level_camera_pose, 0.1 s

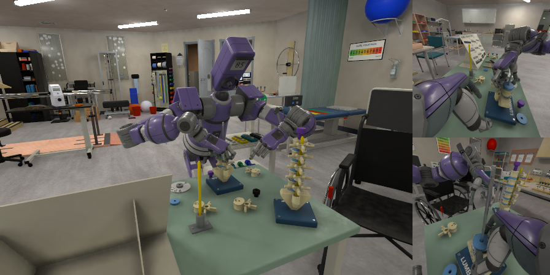R 64 350 873, 23 89 39, 86 0 -51, 27, tips 17 18 106, 16 76 107, 6 44 74, -10 40 65. L 195 322 847, -45 82 35, 61 0 79, 34, tips 15 -13 124, 15 -80 126, 6 -44 74, -10 -41 66. Base. Camera 473, -1 28 96, 100 2 0
R516587468523589539586500449027t500500500i500500500m500500500r500500500 L549581462455582535561500579034t500500500i500500500m500500500r500500500 B500500500

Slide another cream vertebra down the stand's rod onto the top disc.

R515585467523589539586500449027i500501500 L549581462455582535561500579035i500501500
